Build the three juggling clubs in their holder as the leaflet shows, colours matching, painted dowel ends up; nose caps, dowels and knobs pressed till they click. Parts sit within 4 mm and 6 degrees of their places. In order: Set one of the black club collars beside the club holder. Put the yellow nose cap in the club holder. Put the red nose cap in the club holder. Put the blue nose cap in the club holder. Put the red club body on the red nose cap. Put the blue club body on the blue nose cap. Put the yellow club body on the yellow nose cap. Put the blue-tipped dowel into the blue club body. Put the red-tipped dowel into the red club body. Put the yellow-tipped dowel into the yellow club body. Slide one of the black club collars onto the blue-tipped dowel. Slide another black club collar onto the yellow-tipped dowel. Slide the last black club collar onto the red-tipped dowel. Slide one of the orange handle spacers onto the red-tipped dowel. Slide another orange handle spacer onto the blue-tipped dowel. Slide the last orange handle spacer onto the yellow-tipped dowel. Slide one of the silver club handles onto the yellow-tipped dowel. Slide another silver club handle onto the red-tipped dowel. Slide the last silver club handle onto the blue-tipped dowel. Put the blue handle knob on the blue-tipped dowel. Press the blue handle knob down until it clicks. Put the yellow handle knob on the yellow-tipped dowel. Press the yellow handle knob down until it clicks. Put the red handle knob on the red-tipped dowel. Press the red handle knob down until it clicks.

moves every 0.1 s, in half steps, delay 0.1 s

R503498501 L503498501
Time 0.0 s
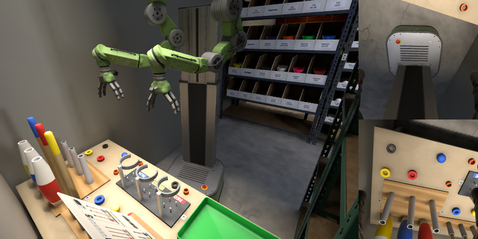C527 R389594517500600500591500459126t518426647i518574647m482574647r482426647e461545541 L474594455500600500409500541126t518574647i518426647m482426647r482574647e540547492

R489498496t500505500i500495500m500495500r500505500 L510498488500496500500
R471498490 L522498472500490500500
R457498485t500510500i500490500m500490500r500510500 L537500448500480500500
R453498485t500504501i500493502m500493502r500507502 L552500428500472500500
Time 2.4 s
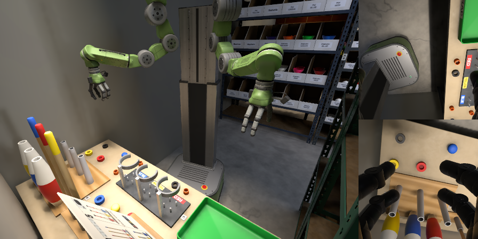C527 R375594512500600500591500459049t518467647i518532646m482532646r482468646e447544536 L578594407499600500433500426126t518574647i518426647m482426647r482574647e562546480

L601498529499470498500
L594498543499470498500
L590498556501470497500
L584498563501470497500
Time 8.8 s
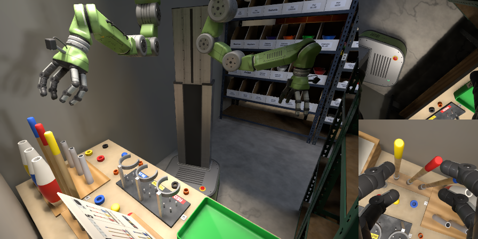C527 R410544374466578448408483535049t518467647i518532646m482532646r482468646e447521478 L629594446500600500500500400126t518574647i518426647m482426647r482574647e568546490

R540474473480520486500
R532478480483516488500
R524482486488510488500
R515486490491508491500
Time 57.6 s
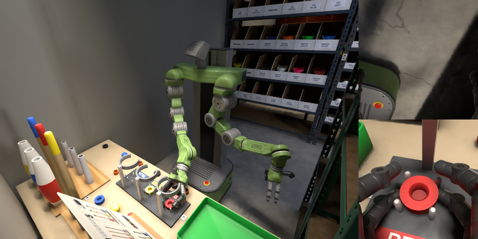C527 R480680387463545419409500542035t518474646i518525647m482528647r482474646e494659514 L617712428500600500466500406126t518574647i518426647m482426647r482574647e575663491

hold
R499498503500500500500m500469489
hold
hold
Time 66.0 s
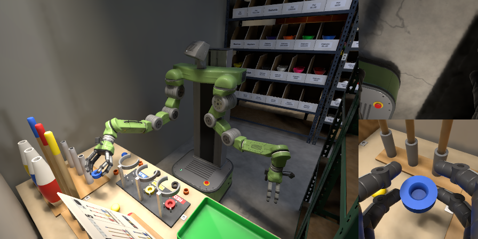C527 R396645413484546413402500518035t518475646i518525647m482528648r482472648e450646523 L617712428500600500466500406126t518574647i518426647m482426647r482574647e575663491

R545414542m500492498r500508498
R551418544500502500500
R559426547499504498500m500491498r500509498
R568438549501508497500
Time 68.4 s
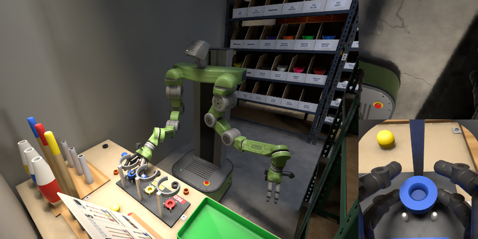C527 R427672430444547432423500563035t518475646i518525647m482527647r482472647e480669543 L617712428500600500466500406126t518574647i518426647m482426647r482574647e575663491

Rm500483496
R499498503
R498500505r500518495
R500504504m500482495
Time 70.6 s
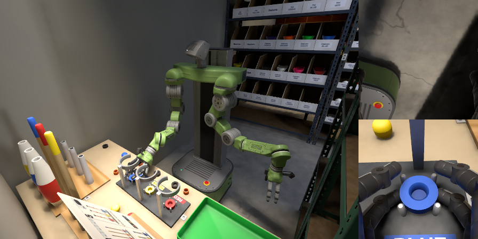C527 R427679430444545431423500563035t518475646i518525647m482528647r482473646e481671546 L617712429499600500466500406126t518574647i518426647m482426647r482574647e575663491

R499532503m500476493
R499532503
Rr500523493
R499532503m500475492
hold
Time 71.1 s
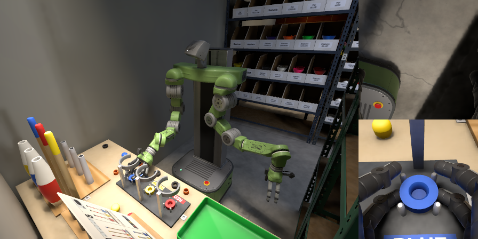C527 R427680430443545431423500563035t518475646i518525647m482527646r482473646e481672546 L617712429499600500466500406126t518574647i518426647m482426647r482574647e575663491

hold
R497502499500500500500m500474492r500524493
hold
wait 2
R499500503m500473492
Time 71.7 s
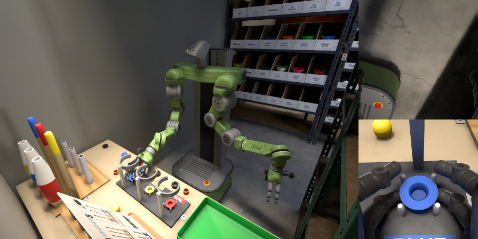C527 R427680430443545431423500563035t518475646i518525647m482527647r482473647e481672546 L617712429500600500466500406126t518574647i518426647m482426647r482574647e575663491

Rr500525492
R500500500m500473491
R500500500
Rr500526492
R499498503m500473491
Rm500472490
Rr500527491
hold
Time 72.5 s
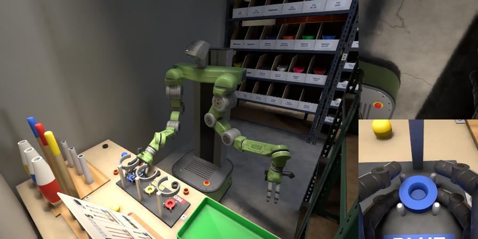C527 R427679431443545431423500563035t518475646i518525647m482527647r482473647e481672546 L617712428500600500466500406126t518574647i518426647m482426647r482574647e575663491

Rt500495500i500505500m500477491r500523492
Rt500491500i500509500m500481493r500518493
Ri500508500m500483493r500517494
Rt500496500m500484494r500516494
R501498502m500485494r500515495
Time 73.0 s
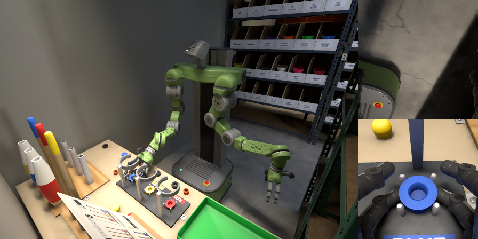C527 R427680430443545431423500563052t518466647i518534647m482527646r482472646e481672546 L617712428500600500466500406126t518574647i518426647m482426647r482574647e575663491

Rm500487495r500514495
Rm500488495r500512496
Rm500489496r500511496
Rt500498500i500502500m500492497r500508497
Rm500493498r500506498
Rm500495498r500505498
Rm500496499r500504499
Rm500498499r500503499
Rm500499500r500501500
R507496510502500499500m500501500r500500501
R523494529503500496500m500502501r500499501
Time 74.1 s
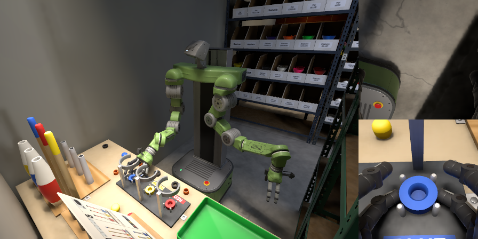C527 R427679431443545431423500563055t518464646i518535647m482529645r482471645e481672546 L617712428500600500466500406126t518574647i518426647m482426647r482574647e575663491

R537484549m500503501r500498501
R540462563502498499500m500505501r500495500
R531440567502496499500t500497500i500503500m500507501r500492500
R508422561502496499500t500492500i500508500m500512500r500487500
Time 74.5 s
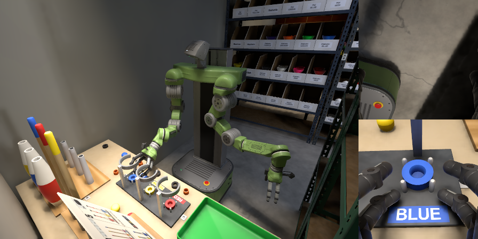C527 R435674442445547431422500562055t518464646i518536647m482533646r482468646e484671557 L617712428500600500466500406126t518574647i518426647m482426647r482574647e575663491

R482414549500502500500t500492500i500508500m500510500
R462410532498510501500
R451410517495520504500
R444412508495526507500
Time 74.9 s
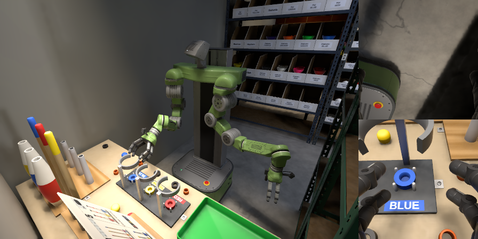C527 R430655450442546432424500565071t518456646i518543647m482543646r482457646e483667555 L617712428500600500466500406126t518574647i518426647m482426647r482574647e575663491

R436418505493530508500
R429426501492530511500
R421432503492524511500
R412444507492514511500
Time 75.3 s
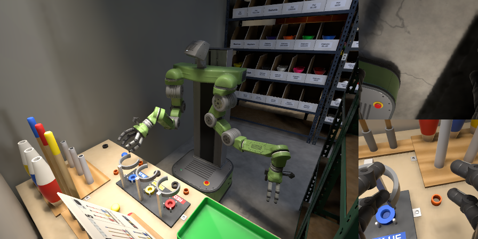C527 R415638451426538444439500580072t518456646i518544647m482544646r482456646e478661543 L617712428500600500466500406126t518574647i518426647m482426647r482574647e575663491

R405456511492500511500
R402468514491486513500
R401476522489476514500
R402484532486474516500
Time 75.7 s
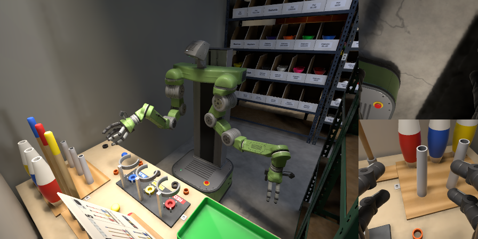C527 R395629453426529440437500578072t518456646i518544647m482544646r482456646e470660543 L617712428500600500466500406126t518574647i518426647m482426647r482574647e575663491

R410486540482478518500
R424490544482486518500
R443494539485494514500
R471498523
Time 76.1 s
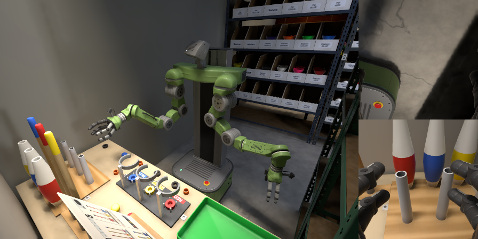C527 R377626460432513428427500568072t518456646i518544647m482544646r482456646e465663549 L617712428500600500466500406126t518574647i518426647m482426647r482574647e575663491

hold
hold
hold
R500500500498500501500 B500498502
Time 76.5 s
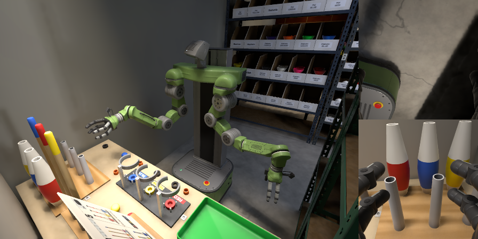C527 R375626462432510427427500568072t518456646i518544647m482544646r482456646e464664549 L617712428500600500466500406126t518574647i518426647m482426647r482574647e575663491

B502489511
B506476524
B510463538
R492504506 B512452548
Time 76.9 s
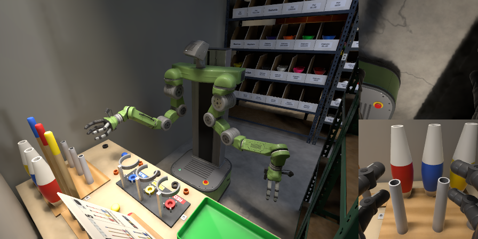C527 R374626456436509424424500564072t518456646i518544647m482544646r482456646e456664548 L617712435499600500470500404126t518574647i518426647m482426647r482574647e570663498

B514445555
B515443559
B515444559
B514448554
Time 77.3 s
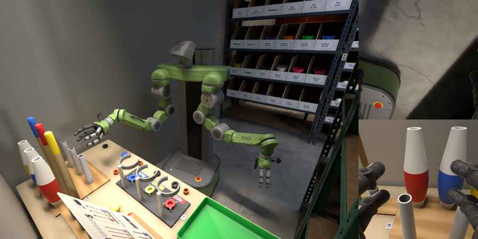C527 R369626440450510414414500551072t518456646i518544647m482544646r482456646e435664544 L613712460500600500487500401126t518574647i518426647m482426647r482574647e556663514

B512456545
B508466534
B504479521
hold
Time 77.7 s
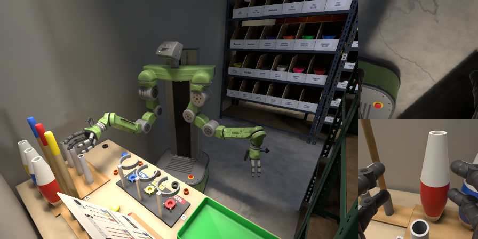C527 R367627427461510409408501539072t518456646i518544647m482544646r482456646e422664539 L607711478500600500499500400126t518574647i518426647m482426647r482574647e546663522

hold
hold
hold
hold
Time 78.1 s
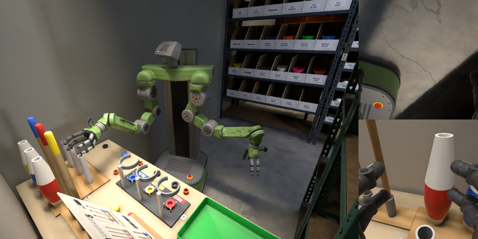C527 R368626426461510408408500539072t518456646i518544647m482544646r482456646e422664539 L607712478499600500500500400126t518574647i518426647m482426647r482574647e546663522

hold
R501498502
hold
hold
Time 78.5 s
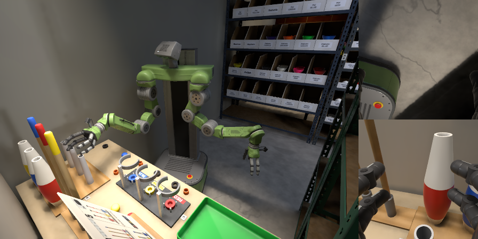C527 R368626426461510408408500539072t518456646i518544647m482544646r482456646e422664539 L607712478500600500500500400126t518574647i518426647m482426647r482574647e546663522

hold
R475496485496502502500
R449492469493502504500
R436492460491502504500
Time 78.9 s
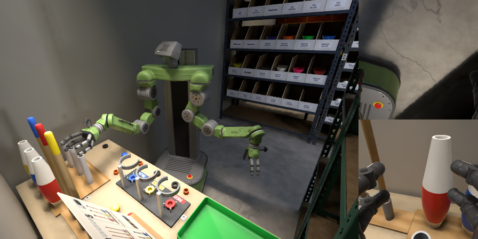C527 R363625423460507408408500540072t518456646i518544647m482544646r482456646e419663536 L607712478500600500500500400126t518574647i518426647m482426647r482574647e546663522

R433490459490502503500
R440490465490502503500
R455492473493502504500
R476496487
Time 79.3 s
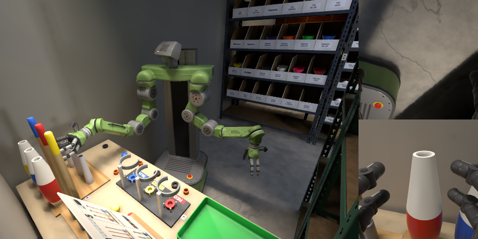C527 R350624414459501409409500541072t518456646i518544647m482544646r482456646e413660529 L607712478500600500500500400126t518574647i518426647m482426647r482574647e546663522

R492496497
hold
hold
R491512482t500501500i500499500m500499500r500501500
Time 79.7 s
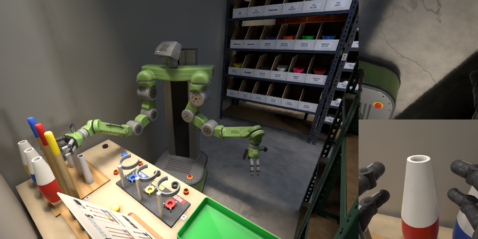C527 R349624414459500409409500541072t518456646i518544647m482544646r482456646e412659528 L607712478500600500500500400126t518574647i518426647m482426647r482574647e546663522

R482526464
R478534455498502501500t500505500i500494500m500494500r500507500
R479532457t500502500i500498500m500498500r500502500
R487522469t500503500i500495500m500495500r500505500
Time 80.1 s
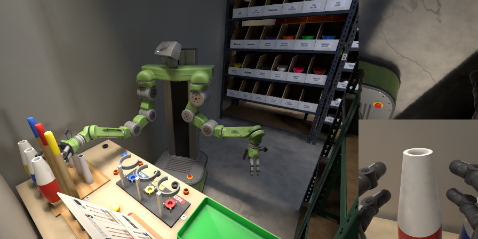C527 R345630405458500409409500542065t518459647i518540647m482540646r482460646e409658522 L607712478500600500500500400126t518574647i518426647m482426647r482574647e546663522

R490514480t500502500i500498500
R495508489t500508500i500492500m500492500r500508500
Rt500512500i500488500m500488500r500512500
Rt500512500i500488500m500489500r500511500
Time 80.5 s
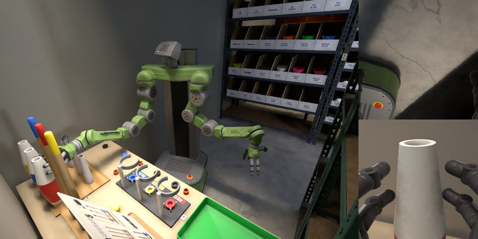C527 R344632401458499409409500542051t518466647i518534647m482535647r482465646e408657520 L607712478500600500500500400126t518574647i518426647m482426647r482574647e546663522

Rt500500499i500498499m500496499r500503499
Rt500500499i500497498m500491498r500508498
Rr500509498
hold
hold
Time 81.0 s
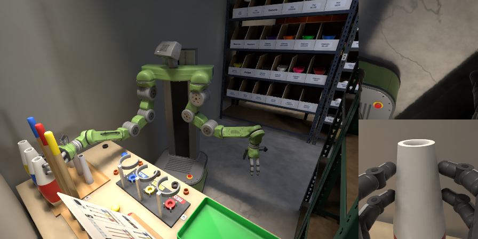C527 R344632401458500409409500542043t518470646i518529645m482534646r482465646e408657520 L607712478500600500500500400126t518574647i518426647m482426647r482574647e546663522

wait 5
R498474501500498500500t500504499i500493498m500487497r500514497
R501446502t500516496i500476493m500470491r500531491
R512420501t500528489i500461482m500454479r500547479
R527412500500498500500t500531486i500458478m500450475r500551474
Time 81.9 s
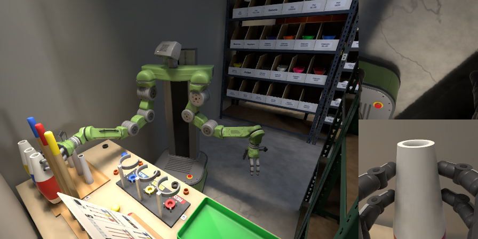C527 R344623401459500409409500541038t518472645i518526645m482532646r482466646e407653519 L607712478500600500500500400126t518574647i518426647m482426647r482574647e546663522

R557424499
R588448497502496499500t500529487
R602464495r500550475
R605466495500496500500
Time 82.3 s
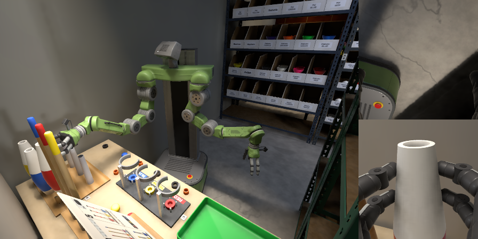C527 R361610400461501408408500539037t518473645i518526645m482532646r482467646e414650518 L607712478500600500500500400126t518574647i518426647m482426647r482574647e546663522

R605470495
R604472494500496500500
R603474492
R603474492
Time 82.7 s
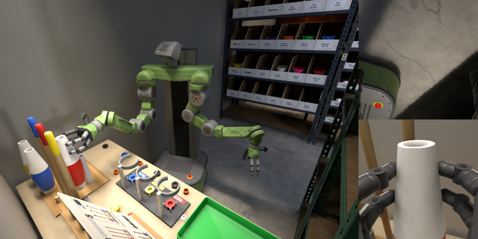C527 R384604398463501407407500537037t518473645i518526645m482532646r482467646e423649517 L607712478500600500500500400126t518574647i518426647m482426647r482574647e546663522

R606474493498496501500
R606470493
R605472491499496498500
R605474491499494498500
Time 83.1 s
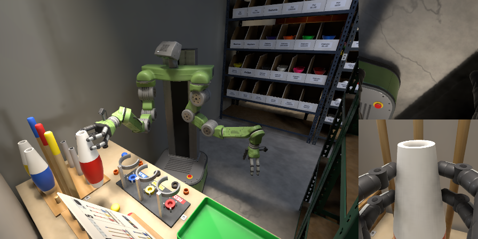C527 R408599396465500406406500535037t518473645i518526645m482532646r482467646e433648515 L607712478500600500500500400126t518574647i518426647m482426647r482574647e546663522

R605476491500492500500
R605476491500490500500
R603476492500490500500
R603476492500488500500
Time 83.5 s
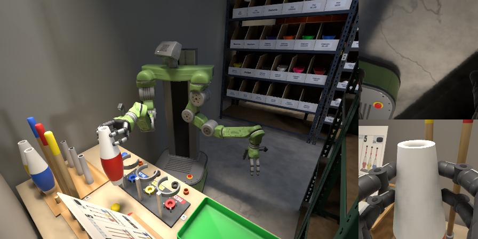C527 R431594394471500404404500529037t518473645i518526645m482532646r482467646e442644512 L607712478500600500500500400126t518574647i518426647m482426647r482574647e546663522

R603478492500486500500
R604482494500486500500
R604484494500486500500
R606482493500484500500
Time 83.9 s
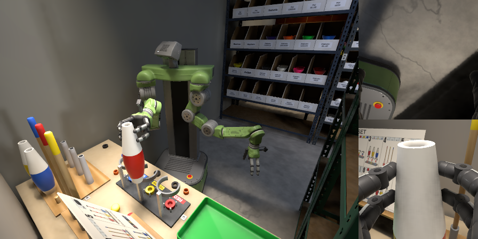C527 R454590392481500402402500519037t518473645i518526645m482532646r482467646e451640510 L607712478500600500500500400126t518574647i518426647m482426647r482574647e546663522

R606486493500484500500
R602498495499486498500
R582526495499488498500
R559554498498490501500
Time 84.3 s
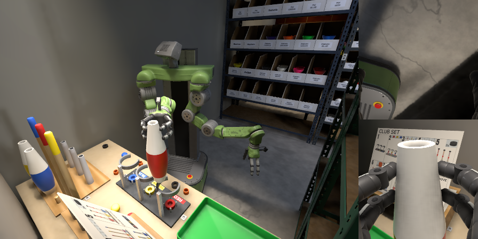C527 R476591390491500400400500509037t518473645i518526645m482532646r482467646e459638509 L607712478500600500500500400126t518574647i518426647m482426647r482574647e545663522

R529580499
R507588501500498500500
R499576503
R497558504
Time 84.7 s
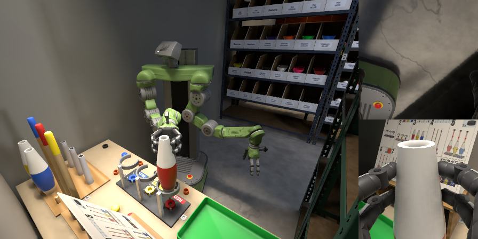C527 R480609389493500400400500507037t518473645i518526645m482532646r482467646e459648513 L607712478500600500500500400126t518574647i518426647m482426647r482574647e545663522

R499530503
R498508501
hold
hold
hold
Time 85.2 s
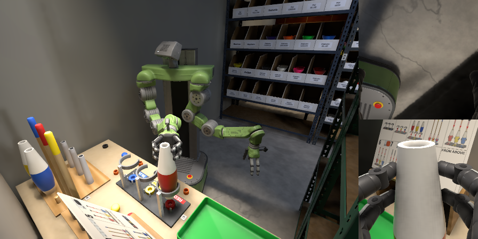C527 R480613389493500400400500507037t518473645i518526645m482532646r482467646e458650514 L607712478500600500500500400126t518574647i518426647m482426647r482574647e545663522

hold
R497496504
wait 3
R499500503
R496504502499500498500
R496520502
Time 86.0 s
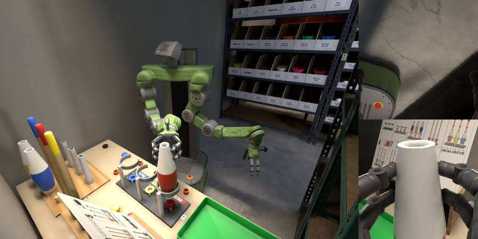C527 R480613389493500400400500507037t518473645i518526645m482532646r482467646e458651514 L607712478500600500500500400126t518574647i518426647m482426647r482574647e545663522

R499534503
R499544503
R499546503
R499540503
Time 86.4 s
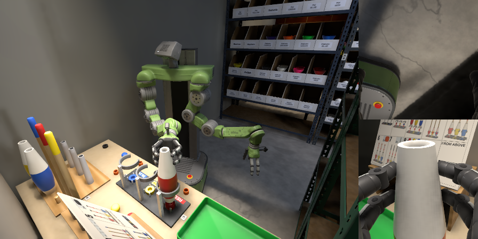C527 R480621389493500400400501507037t518473645i518526645m482532646r482467646e457655516 L607712478500600500500500400126t518574647i518426647m482426647r482574647e545663522

R499526503
R499512503
hold
hold
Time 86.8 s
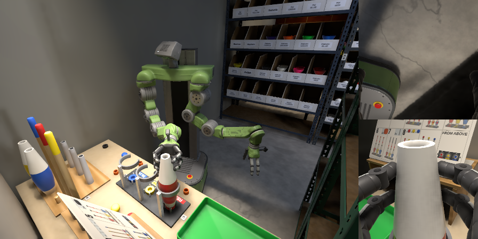C527 R480626389493500400400501507037t518473645i518526645m482532646r482467646e457657517 L607712478500600500500500400126t518574647i518426647m482426647r482574647e545663522

hold
Rt500522492i500467486m500460484r500540484
Rt500508498i500488497m500485497r500515497
Rt500499500i500500501m500500501r500500501
Rt500499500i500501500m500501500r500499500
Rt500499500i500501500m500501500r500499500
Rt500499499i500502499m500501499r500499499
Rt500497500i500503500m500503500r500497500
Rt500497500i500503500m500503500
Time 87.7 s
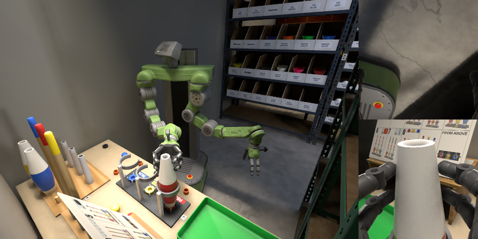C527 R480626389493500400400501507045t519469645i518530645m482536646r482463646e457657517 L607712478500600500500500400126t518574647i518426647m482426647r482574647e546663522

hold
Rt500497501i500504501m500499500r500500501
R499498507t500496501i500506501m500501500r500499500
R501498539t500495501i500506501
R499498572i500505501
